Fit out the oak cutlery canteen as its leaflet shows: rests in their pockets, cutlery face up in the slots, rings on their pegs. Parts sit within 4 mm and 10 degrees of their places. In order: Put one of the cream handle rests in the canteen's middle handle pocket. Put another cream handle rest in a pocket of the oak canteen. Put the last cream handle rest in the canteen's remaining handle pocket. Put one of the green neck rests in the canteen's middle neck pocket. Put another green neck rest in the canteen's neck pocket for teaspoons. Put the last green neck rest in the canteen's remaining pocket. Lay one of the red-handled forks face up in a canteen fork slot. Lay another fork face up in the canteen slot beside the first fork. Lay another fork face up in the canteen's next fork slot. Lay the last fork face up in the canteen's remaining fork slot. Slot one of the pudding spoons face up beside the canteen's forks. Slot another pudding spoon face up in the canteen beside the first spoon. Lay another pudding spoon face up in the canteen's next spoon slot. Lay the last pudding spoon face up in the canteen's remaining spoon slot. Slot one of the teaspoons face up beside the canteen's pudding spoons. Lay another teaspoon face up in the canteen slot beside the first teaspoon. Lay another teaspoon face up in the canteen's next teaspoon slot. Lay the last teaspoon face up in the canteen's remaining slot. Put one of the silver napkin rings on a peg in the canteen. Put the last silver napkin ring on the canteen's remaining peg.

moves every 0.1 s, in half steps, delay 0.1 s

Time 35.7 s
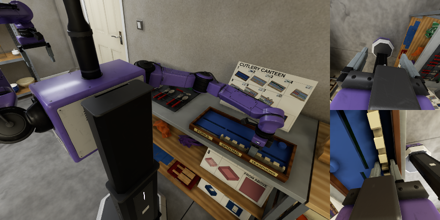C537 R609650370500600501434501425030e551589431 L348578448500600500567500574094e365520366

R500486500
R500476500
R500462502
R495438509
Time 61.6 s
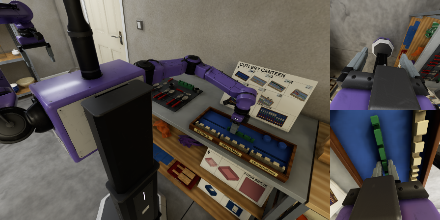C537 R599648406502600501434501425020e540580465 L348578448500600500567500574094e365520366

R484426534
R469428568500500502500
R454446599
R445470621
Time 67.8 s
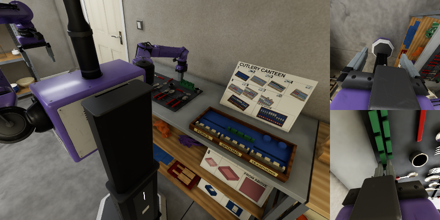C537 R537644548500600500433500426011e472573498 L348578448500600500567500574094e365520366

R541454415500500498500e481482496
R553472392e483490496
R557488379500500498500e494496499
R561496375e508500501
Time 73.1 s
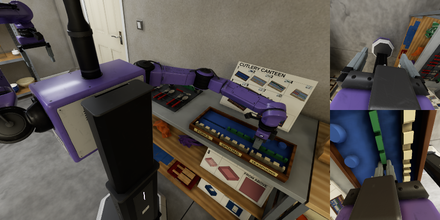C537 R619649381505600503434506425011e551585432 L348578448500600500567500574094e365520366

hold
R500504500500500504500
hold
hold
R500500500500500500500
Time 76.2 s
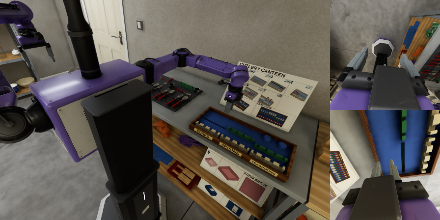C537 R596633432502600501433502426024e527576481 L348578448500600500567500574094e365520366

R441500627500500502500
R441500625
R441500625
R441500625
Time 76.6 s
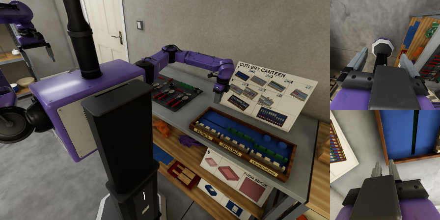C537 R585633456501600500433501426024e511575491 L348578448500600500567500574094e365520366

R441500627500500502500
R441498625
R441498625
R443500625e425490510
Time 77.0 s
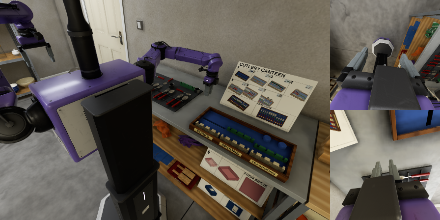C537 R574633478501600500433500426024e495572497 L348578448500600500567500574094e365520366

R443500625e428492506
R443500625e436494503
R441500625e444490500
R443502625e452494499
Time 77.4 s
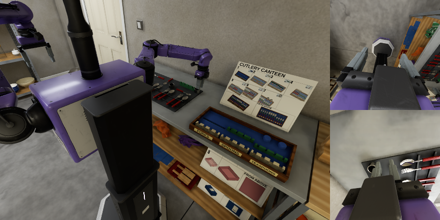C537 R565633499500600500433500426024e482571498 L348578448500600500567500574094e365520366

R443510623e466498500
R445518621500500500500e472502499
R449530608e482510500
R459540589e492516501
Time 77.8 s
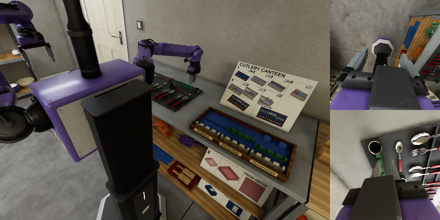C537 R555635521500600500433500426024e475570498 L348578448500600500567500574094e365520366

R472544559e496518500
R485540532e502518502
R495526513
R500512502
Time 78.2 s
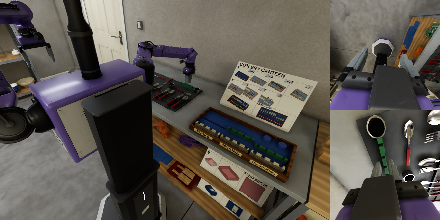C537 R550642531500600499433500426024e474573498 L348578448500600500567500574094e365520366

hold
hold
hold
R500506502
R500514504500502500500
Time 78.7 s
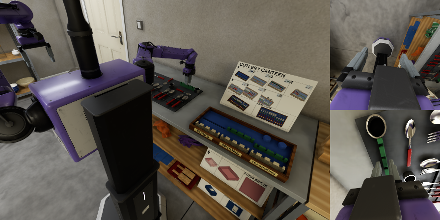C537 R550643531500600500433500426024e474574498 L348578448500600500567500574094e365520366

R500526504
R500530502
R500528500
R500520498
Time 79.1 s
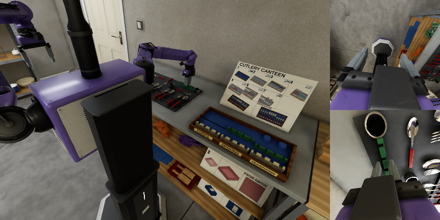C537 R550647532500600500432500426024e475575498 L348578448500600500567500574094e365520366

hold
hold
R500500500
hold
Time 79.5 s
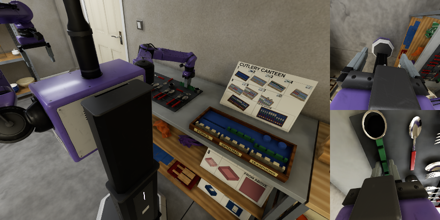C537 R550650531500600500432500426024e475576498 L348578448500600500567500574094e365520366

hold
R500500500500500500476
hold
hold
hold
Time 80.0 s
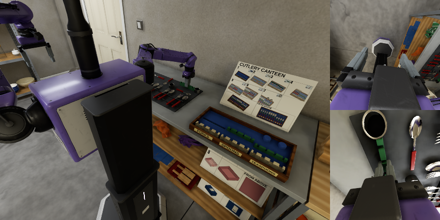C537 R550650532500600500432500426011e475576498 L348578448500600500567500574094e365520366

R500494500
R500484500
R500468498e496492500
R500450498
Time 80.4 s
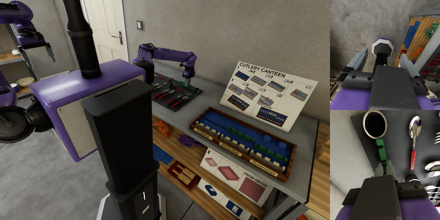C537 R550648532500600500432500426011e475576498 L348578448500600500567500574094e365520366

R502438486
R508434463
R519444430502498498500e488476497
R527462399e488486497
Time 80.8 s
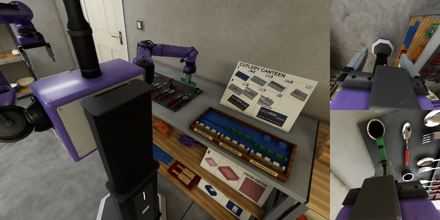C537 R551638528501600500432501426011e473572498 L348578448500600500567500574094e365519366

R533480378502500498500e492500499
R534490370502500498500e500502500
R534498368502500496500e508508501
R534500368e518510502
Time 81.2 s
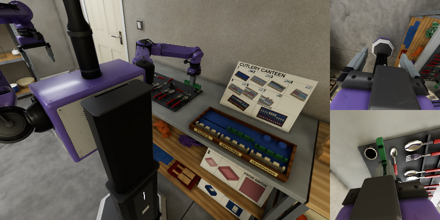C537 R556634508502600503433503426011e472570498 L348578448500600500567500574094e365520366

R534500368500500496500e532510503
R534500366500500498500e545510503
R536500367502500498500e555510502
R536500367502500498500e562514501
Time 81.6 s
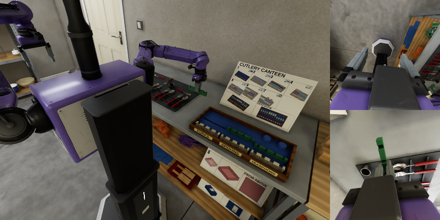C537 R562634485504600503433505426011e476572498 L348578448500600500567500574094e365521366

R536500367502500496500e572512496
R534498368e578514494
R534500368502500496500
R534500368
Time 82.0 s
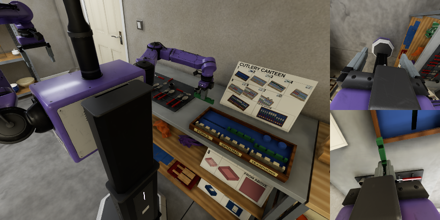C537 R568634462506600505433507426011e488573498 L348578448500600500567500574094e365520366

R534504368502498496500
R534504368502500496500
R531508376502500496500
R528514390
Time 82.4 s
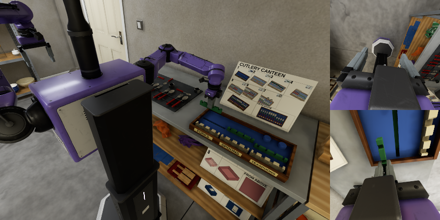C537 R574635440508599506434510426011e506575493 L348578448500600500567500574094e365520366

R521520415
R514524444500500498500
R507520471
hold
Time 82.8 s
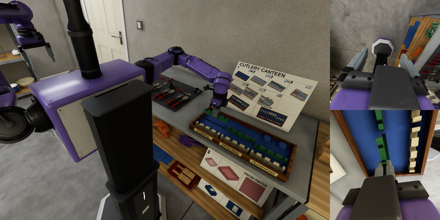C537 R578638425509599507434511426011e519576487 L348578448500600500567500574094e365520366

hold
R500500500
hold
hold
R498514500502498500500
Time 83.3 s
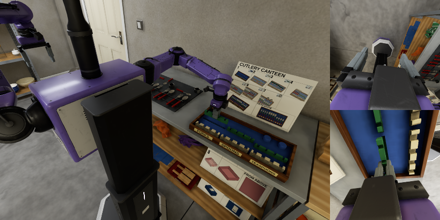C537 R578639425509599507434511426011e520576486 L348578448500600500567500574094e365520366

R498528500
R496538498
R500536498
R500530500
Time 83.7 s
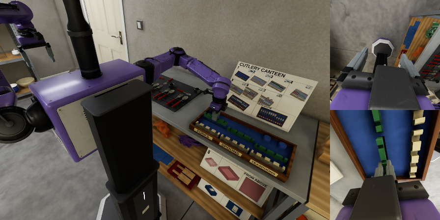C537 R578644425509599508435512425011e521576485 L348578448500600500567500574094e365520366

R500522500
R496514500
hold
R494502499
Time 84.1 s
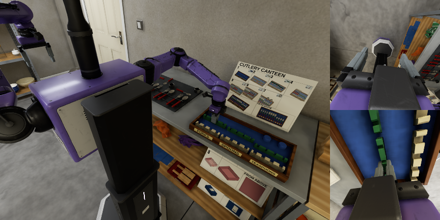C537 R578648425509599508435512425011e521576485 L348578448500600500567500574094e365520366

R494502501
R496504500496500504500
R500508500493500509500
R502510502489500513500
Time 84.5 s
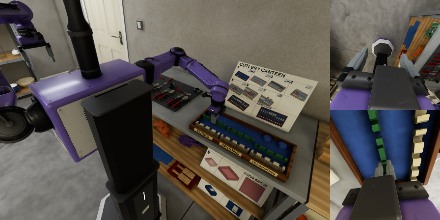C537 R577648425509599506435511425011e521576485 L348578448500600500567500574094e365520366

R502512502489500513500
R502506500493500511500
R502502500
hold
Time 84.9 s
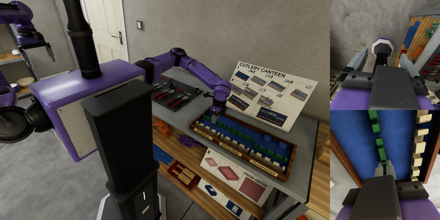C537 R578650425502600501434502425011e522577485 L348578448500600500567500574094e365520366

R502500500500500500500
hold
R500502500500500500514
hold
R500500500
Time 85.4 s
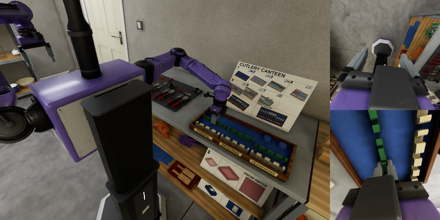C537 R578650425501600501434502425025e522577485 L348578448500600500567500574094e365520366

hold
hold
R500494500
R500488500
R500476500
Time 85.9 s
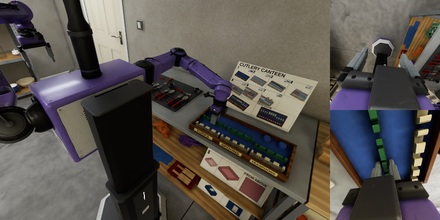C537 R578650425501600501434501425025e522577485 L348578448500600500567500574094e365520366

R498466500500498500500
R487456509500486500500
R476452521500474500500
R458460539500462500500
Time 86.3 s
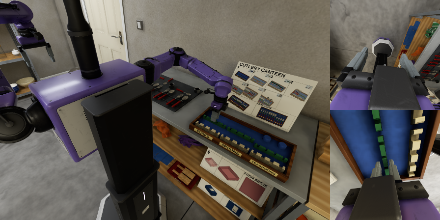C537 R577643426501600501437502422025e520576486 L348578448500600500567500574094e365520366

R447472552500456500500e432504539
R438484559500452500500
R434492561498450500500
R432496562498450502500
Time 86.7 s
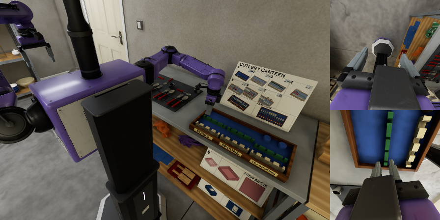C537 R568638434502600501459502409025e509576492 L348578448500600500567500574094e365520366

R434498561498450502500
R434500561500452502500
R434500561500452502500e401506517
R434500563500452502500e394510509
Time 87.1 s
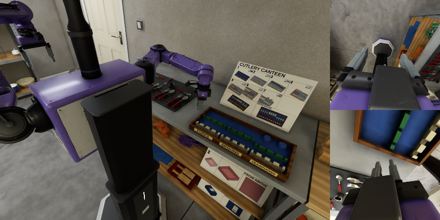C537 R556638445501600500488501401025e493576497 L348578448500600500567500574094e365520366

R434500563500452500500
R434500563500452500500
R434500561500452502500
R434500561500450502500e396500483
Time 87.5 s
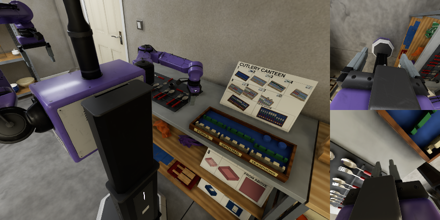C537 R547638455501600500513500401025e474578498 L348578448500600500567500574094e365520366

R434500561500450502500e395502477
R434502563500450500500e398506469
R434504561500452502500e404502466
R434508561500452502500e409506459
